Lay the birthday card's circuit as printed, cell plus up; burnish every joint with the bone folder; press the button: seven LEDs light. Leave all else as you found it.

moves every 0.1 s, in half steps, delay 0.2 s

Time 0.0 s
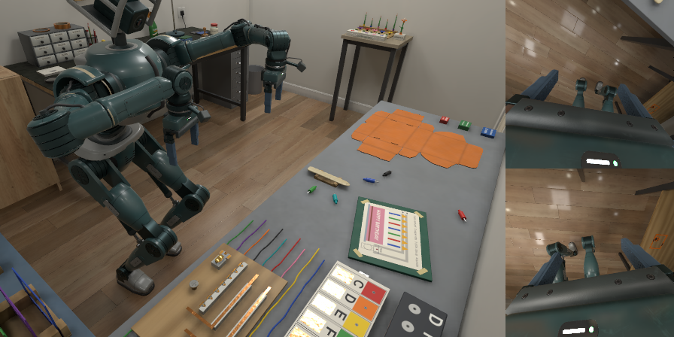C535 R455629452501600500463500407110e399587402 L522621520501600500463501407110e494577589

hold
B501500497
B504502491
B507503482
B511505472
B515506463
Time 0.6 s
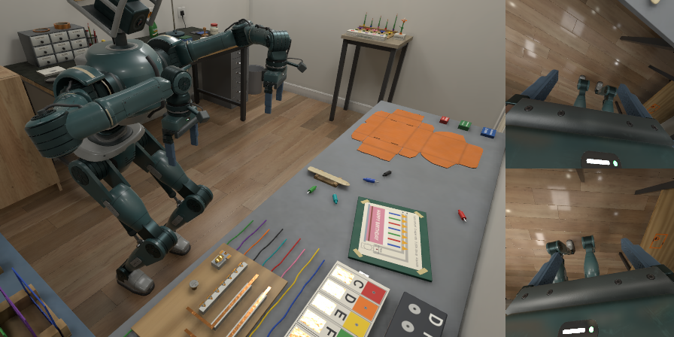C535 R454629451501600500461500408110e399587402 L522620518501600500461501408110e495577588

B519508454
B522508447
B525509439
B528510432
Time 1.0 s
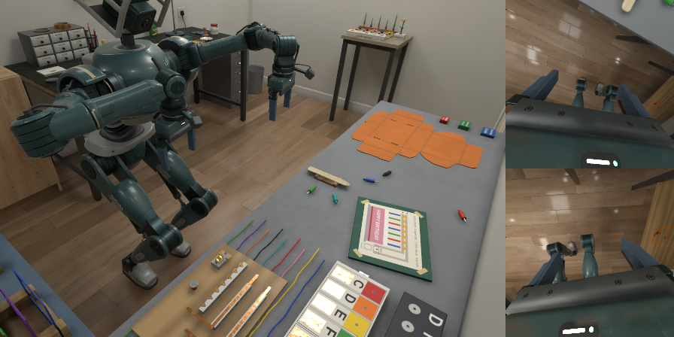C535 R452629444501600500451500413110e392587401 L527620503501600500451501413110e507577576

B529511428
B531511424
B532512421
B534512418
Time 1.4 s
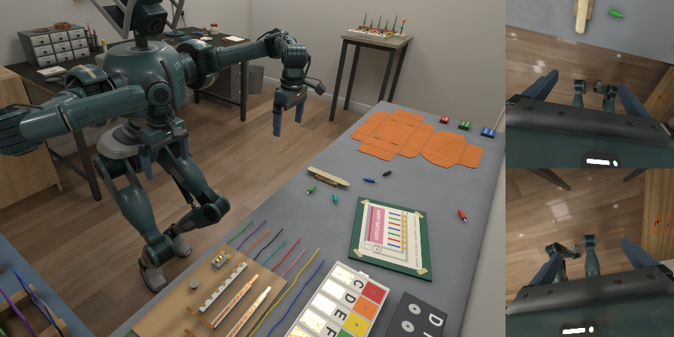C535 R445629432501600500434500425110e378587402 L531621474501600500434501425110e525577552

B534512418
B534512417
B533512418
B532511420
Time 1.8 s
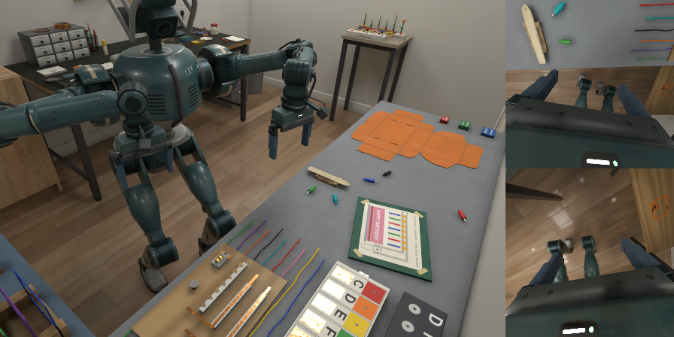C535 R434629420501600500418500443110e362587407 L527621440501600500418501443110e541577517

B531511424
B530511427
B528510432
B525509439
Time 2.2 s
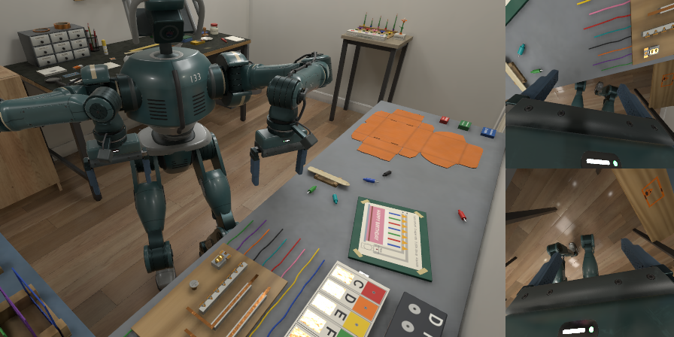C535 R421630412501600500407500463110e348587416 L516621409501600500407501463110e547577481

B522508447
B519508454
B515506463
B511505471
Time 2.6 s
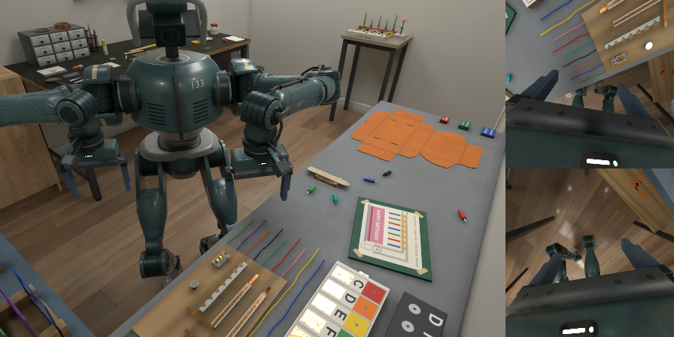C535 R410630407500600500402500480110e338587425 L504621388501600500402501480110e546577451

B507503480
B504502490
hold
hold
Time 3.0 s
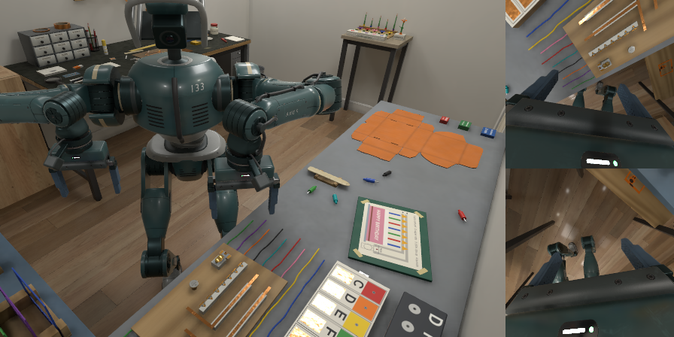C535 R405630406500600500401500488110e334587430 L497621380501600499401501488110e544577438

hold
hold
hold
L492500499500504500460
L482500497500510500460
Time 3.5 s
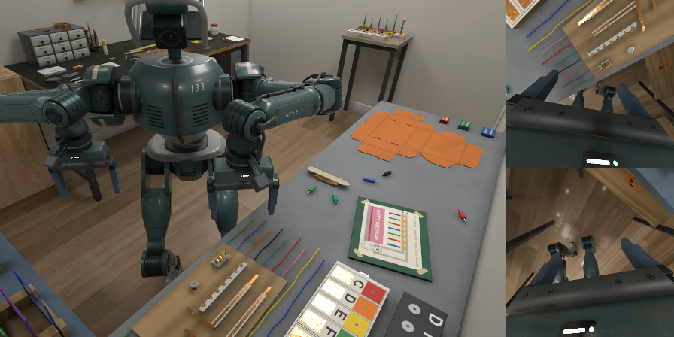C535 R405630406500600500401500488110e334587430 L497621380501600499401501488110e544577437

L469500494500518500460
L460502491500524500460
L453504489500530500460
L451506490500534500460
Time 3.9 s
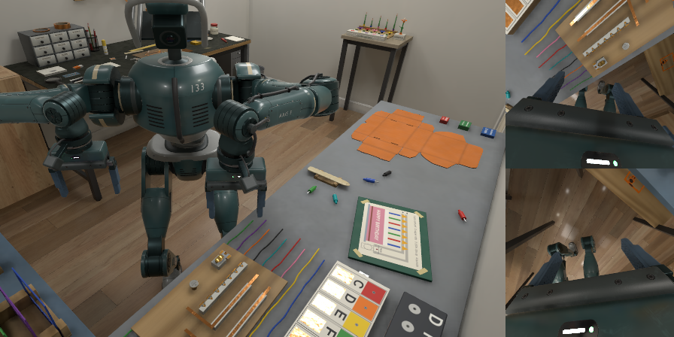C535 R405629406500600500401500488110e334587430 L492621379501600499400501497084e541577435

L457514491500534500460
L467526493500534500466
L478540495500534503500
L488550497500536503500e499520493
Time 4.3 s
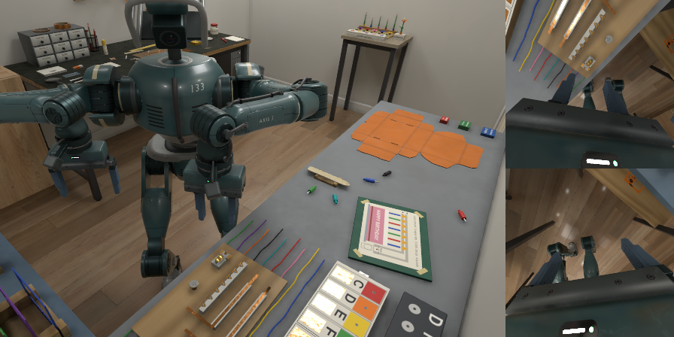C535 R405629406500600500401500488110e334587430 L483623377501600500402501521048e534578431

L496556501500536500500
L498558501500534500500
L500554500500530500500
L502544499500526500500
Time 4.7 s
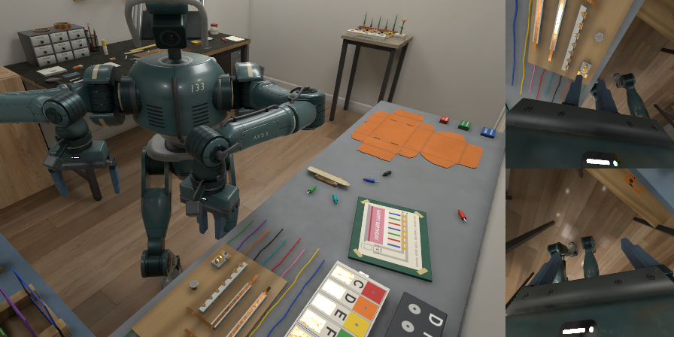C535 R405629406500600500401500488110e334587430 L480633376500600500411500546028e533582429

L500532500500518500500
L501522502500512500500
L500510500
L500504500500502500500
